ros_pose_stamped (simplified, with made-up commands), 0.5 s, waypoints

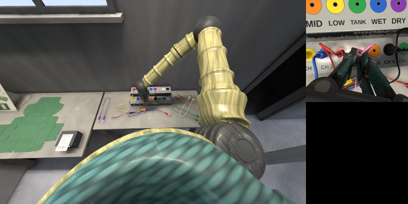R 649 -274 75, 18 -19 -97, -75 -66 -1, 13. Base. Head -30 54. Camera 112 -37 838, 50 -29 -81, -51 -86 0
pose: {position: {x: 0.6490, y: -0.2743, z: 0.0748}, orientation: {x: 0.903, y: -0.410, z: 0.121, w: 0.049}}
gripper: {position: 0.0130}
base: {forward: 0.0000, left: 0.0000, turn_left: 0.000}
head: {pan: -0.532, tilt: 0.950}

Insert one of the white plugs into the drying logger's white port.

pose: {position: {x: 0.6449, y: -0.2706, z: 0.0760}, orientation: {x: 0.903, y: -0.411, z: 0.114, w: 0.049}}
gripper: {position: 0.0231}
head: {pan: -0.529, tilt: 0.948}
